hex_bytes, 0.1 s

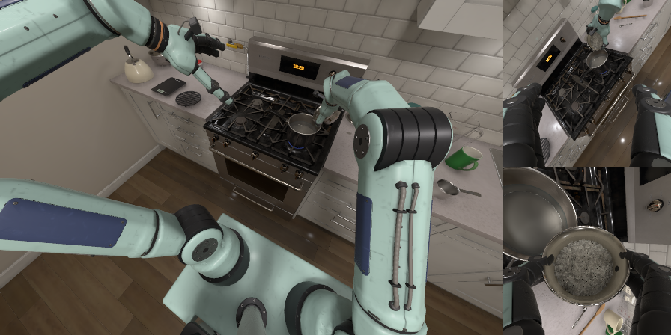R 370 510 689, 31 76 57, 59 -62 51, 113, tips 0 -70 177, 15 67 178, -15 64 178. L -89 253 532, 62 64 46, 23 42 -88, 152, tips 0 92 177, 15 -91 178, -15 -91 178. Camera 706, 0 82 58, 100 0 0

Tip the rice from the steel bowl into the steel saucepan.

8287EF7EA7AF78E79F5B28008008008008008008008008007FF7FA7FA800800800000800800800800800800800800800
